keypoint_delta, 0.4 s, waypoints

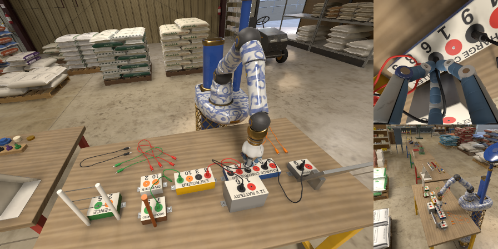R 255 635 516, 1 100 1, 55 0 -84, 2, tips 0 -9 147, 9 4 146, -9 4 146. Base. Camera 714, -3 60 80, 100 6 0

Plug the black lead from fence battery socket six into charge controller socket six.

R500498500494501509507501490t500490499i506505500m493505500 B500500500
